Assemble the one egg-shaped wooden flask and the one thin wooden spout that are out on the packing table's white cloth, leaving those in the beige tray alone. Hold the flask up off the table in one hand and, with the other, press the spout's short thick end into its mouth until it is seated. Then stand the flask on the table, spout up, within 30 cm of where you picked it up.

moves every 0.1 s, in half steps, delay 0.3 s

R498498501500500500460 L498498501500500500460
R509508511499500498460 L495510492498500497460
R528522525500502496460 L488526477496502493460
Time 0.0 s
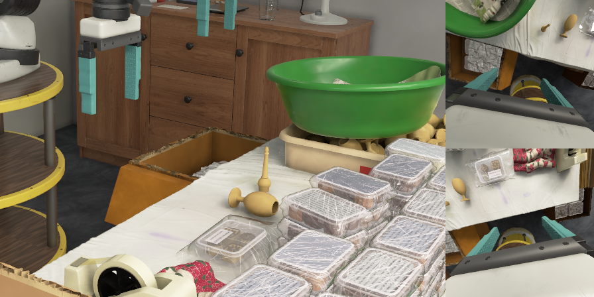C519 R453593563500600500450500413110e382493606 L498579676500600500450500413110e420483708

R547534541501502494500 L485544462491506489500
R560542550501502494500 L488558451488506484460
R569544556500502493473 L493564445485506481460
R571542557499502491500 L500566443483508477475
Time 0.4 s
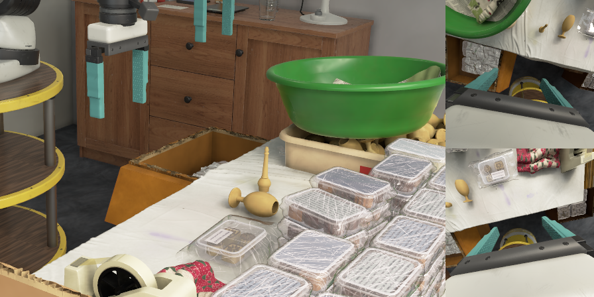C519 R460597568502600500449501414095e386495607 L496585671505600496448499414087e419482708

R571542557499504491500 L509568447482510476500
R571542556502504492500 L518568450482510476500
R572542554502502492500 L528568454482508476500
R574544553499502491500 L534564457481508474500
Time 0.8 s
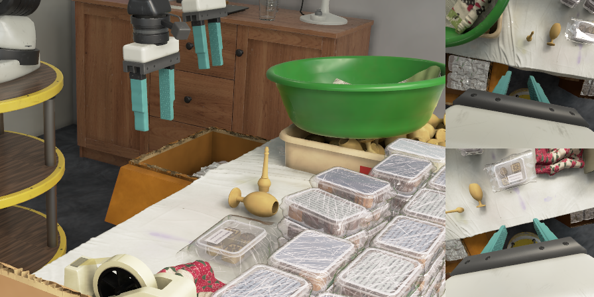C519 R476607580507600500448504415068e396502611 L497600658520597484443498418043e421483706

R571546552499502491500 L541562460481510474500
R570548550500502493500 L546564461481510477500
R568552547502504492500 L550564463482508479500
R566556544502504492500 L553562468483508477500
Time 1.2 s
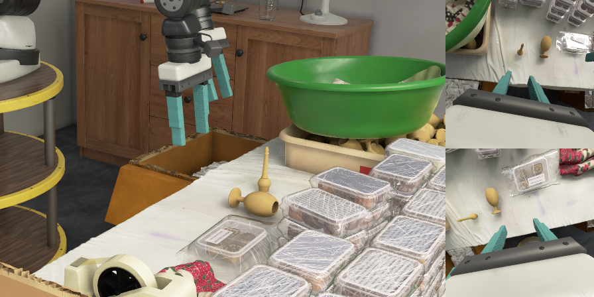C519 R492618592513599500446507416068e407513616 L505615648535588469437498422043e430490704

R559560536500502493500 L551556472487506480500
R550564530500500493500 L545552478488504484500
R535558518 L538542481491504489500
R520546509500502496500 L527532487496502493500
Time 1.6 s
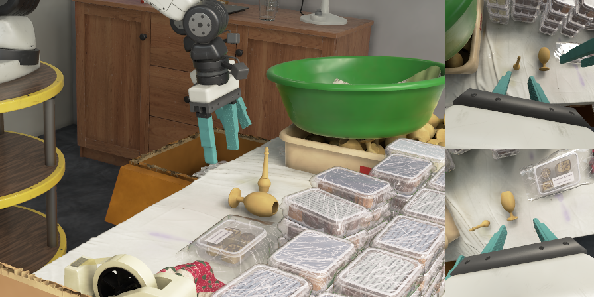C519 R506629601517599501445510417068e414523619 L515627642545579458433499426043e442501705

R508528502 L515518493497502495500
R500510500
hold
hold
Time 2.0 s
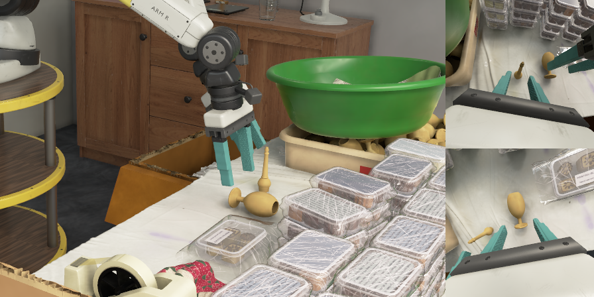C519 R513641605520598501444512418068e421536622 L522636638549573453431500428043e451513705

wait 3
R494496499 L496498498
hold
hold
R496498500
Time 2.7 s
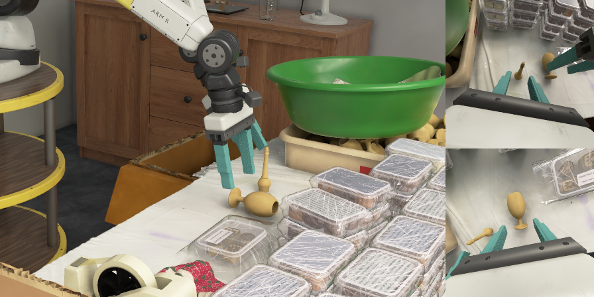C519 R513642605520598500445512418068e421537622 L523637638549573452431500428043e452515706

hold
R498502501 L499500498
R503520501 L509514487
R504538500500502500500 L518528479
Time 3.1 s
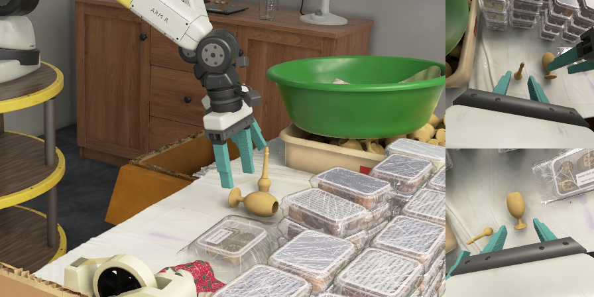C519 R513641605520598500445512418068e421537622 L523637638549573452431500428043e452515706

R506546498 L523534476
R507544500 L523532476
R506538501 L518528479
R503530501 L514520484
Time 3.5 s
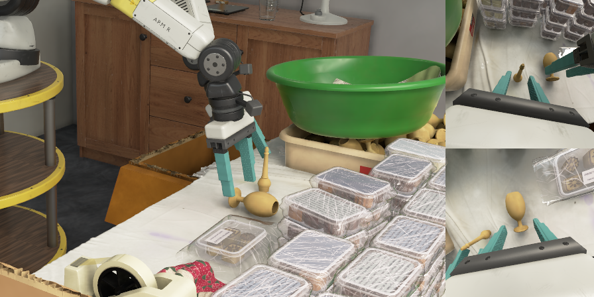C519 R514647605520598500444512418068e422541622 L526641634549573452431500428043e454519704

L507508493
R497502499
L497498499
R497498499500500500460 L497498499500500500466
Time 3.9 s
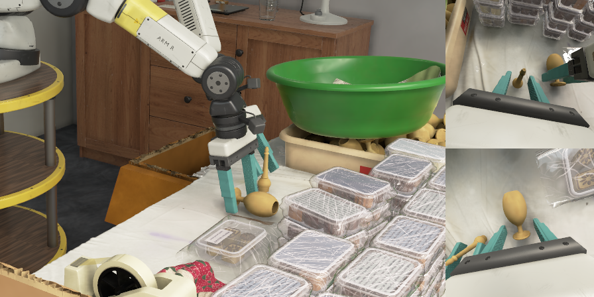C519 R516655605520598500444512418068e424550622 L530647630549573452431500428043e458526700

R497498499500500500460
R496498500500500500460
R496498500499500498460
R497498499499500498475
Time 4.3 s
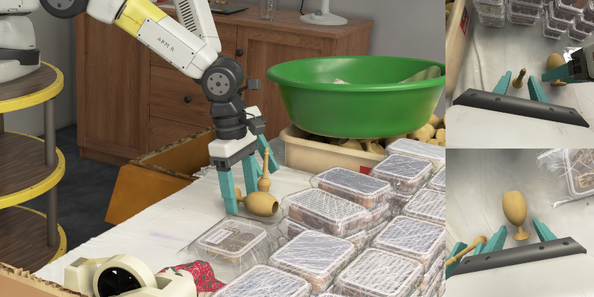C519 R516655605520598500444512418068e424550622 L530647630549573452431500428043e458527700

hold
hold
hold
hold
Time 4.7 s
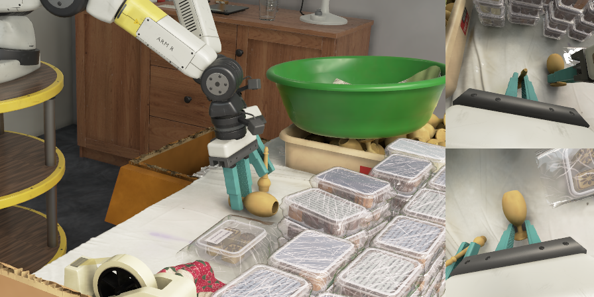C519 R516655605520598500444512418022e424550622 L530647631549573452431500428011e458527700

hold
R495472496497498492500 L496480498501500502500
R495448492494496483500 L492460495502504503500
R494440490491492475500 L489442490500506504500
R490450492491490470500 L491436489502508506500
R490460495490492469500 L492432484502510506500
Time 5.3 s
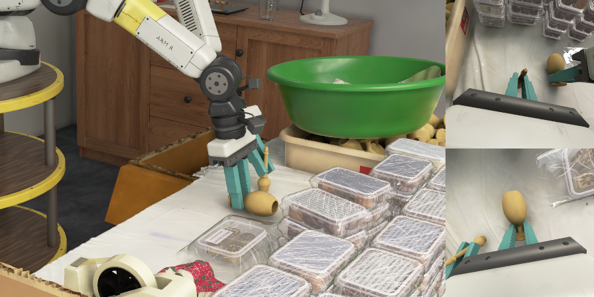C519 R516654604522597499445512418021e423546622 L530646630549573452431499428011e457525700

R488470496487492468500 L492430479501510509500
R489478498487490468500 L492428477501512509500
R490484499490490469500 L491430475501512509500
R491486501490492469500 L492432472502512511500
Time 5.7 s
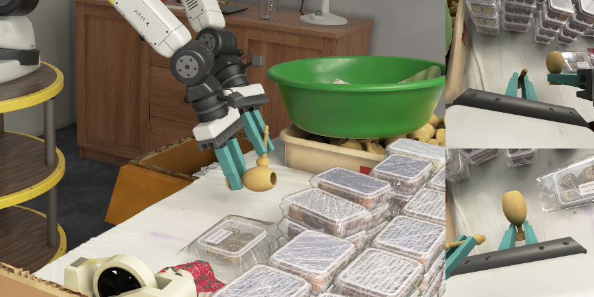C519 R514643602543590494453517413021e416527620 L528633628543576450426497432011e454518705

R490486504489492467500 L491432470502514511500
R490490506489490467500 L491432470502516511500
R491490508489490467490 L491434468500516512494
R492488510489492467490 L489436464500516512494
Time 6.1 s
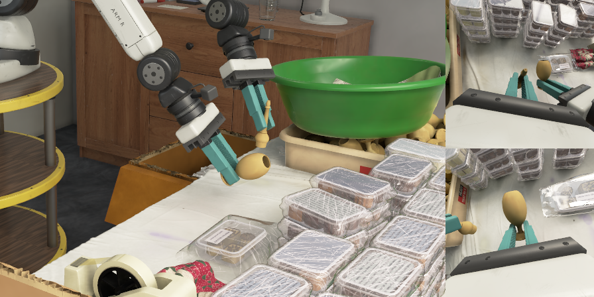C519 R512639602564576490464519409021e412520619 L527617622532579448421492439011e452514710

R492488514489492467490 L488438463501516513494
R495486518489490467500 L484442460502518515500
R497482521489490467500 L482454464502520515500
R497480525488492470500 L482476471503516512500
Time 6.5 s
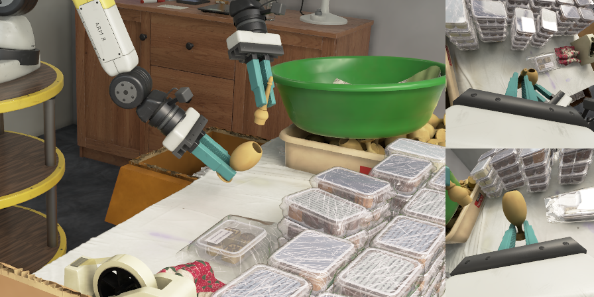C519 R511637604581557489475518405021e412521617 L525603615519582446415486449011e453515710

R497480525490494473500 L480498480502514511500
R500482522492494477500 L481512488500510507500
R499486517494496483500 L486520497499504503500
R499490510 L491512501500502500500
